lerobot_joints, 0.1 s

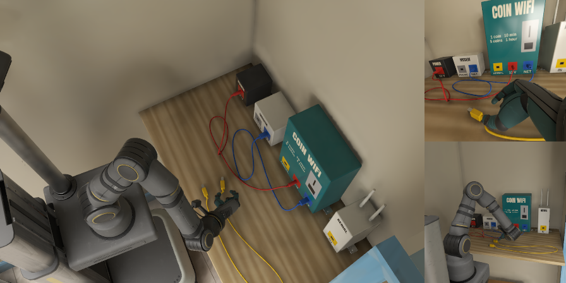R joints 0 29 -44 130 95 73 -82, 419 -73 881, 14 76 -64, 98 -18 0, 16, tips 13 20 104, 13 60 105, 5 36 62. Torso joints 494. Base. Camera 251 -518 2254, 13 41 -90, 93 -37 -4
{"j1.pos": -0.2, "j2.pos": 28.5, "j3.pos": -44.0, "j4.pos": 129.9, "j5.pos": 95.3, "j6.pos": 73.4, "j7.pos": -82.2, "grip.pos": 19, "thumb_x.pos": 13.0, "thumb_y.pos": 19.7, "thumb_z.pos": 104.2, "index_x.pos": 12.9, "index_y.pos": 59.5, "index_z.pos": 105.5, "middle_x.pos": 5.2, "middle_y.pos": 36.3, "middle_z.pos": 62.3, "t1.pos": 494.4, "forward.pos": 0.0, "left.pos": 0.0, "turn_left.pos": 0.0}

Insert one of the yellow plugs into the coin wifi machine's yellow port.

{"j1.pos": -2.9, "j2.pos": 26.6, "j3.pos": -42.9, "j4.pos": 134.8, "j5.pos": 101.2, "j6.pos": 68.8, "j7.pos": -84.3, "grip.pos": 20, "thumb_x.pos": 13.7, "thumb_y.pos": 20.0, "thumb_z.pos": 104.3, "index_x.pos": 13.1, "index_y.pos": 59.7, "index_z.pos": 105.5, "middle_x.pos": 5.6, "middle_y.pos": 35.9, "middle_z.pos": 62.3, "t1.pos": 494.4, "forward.pos": 0.0, "left.pos": 0.0, "turn_left.pos": 0.0}
